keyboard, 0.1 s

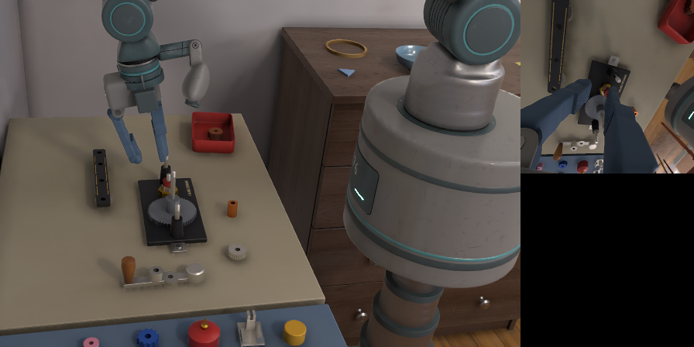R -119 565 959, 19 98 4, 95 -19 23, 27. Base. Camera 652, 5 52 85, 100 -10 0

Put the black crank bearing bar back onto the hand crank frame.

> a23 f7 w7 k1 j3 z4
